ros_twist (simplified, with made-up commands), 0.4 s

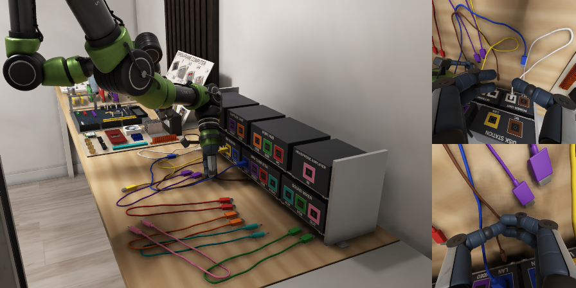R 486 -27 793, 3 -1 -100, 33 94 0, 0, tips 0 -6 129, 12 3 131, -12 3 131. L 409 160 924, 17 -25 -95, 5 97 -25, 23, tips 0 21 129, 12 -19 130, -12 -19 131. Base. Camera 46 -994 1305, 40 85 -36, 90 -43 0

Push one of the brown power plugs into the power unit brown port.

right_twist: {linear: {x: -0.080, y: 0.033, z: -0.010}, angular: {x: 0.01, y: -0.01, z: 0.23}}
right_gripper: {position: 0.000}
right_thumb: {thumb_x: 0.000, thumb_y: 0.000, thumb_z: 0.000}
right_index: {index_x: 0.000, index_y: 0.000, index_z: 0.000}
right_middle: {middle_x: 0.000, middle_y: 0.000, middle_z: 0.000}
left_twist: {linear: {x: 0.000, y: 0.000, z: 0.000}, angular: {x: 0.00, y: 0.00, z: 0.00}}
left_gripper: {position: 0.023}
left_thumb: {thumb_x: 0.000, thumb_y: 0.000, thumb_z: 0.000}
left_index: {index_x: 0.000, index_y: 0.000, index_z: 0.000}
left_middle: {middle_x: 0.000, middle_y: 0.000, middle_z: 0.000}
cmd_vel: {linear: {x: 0.000, y: 0.000}, angular: {z: 0.000}}
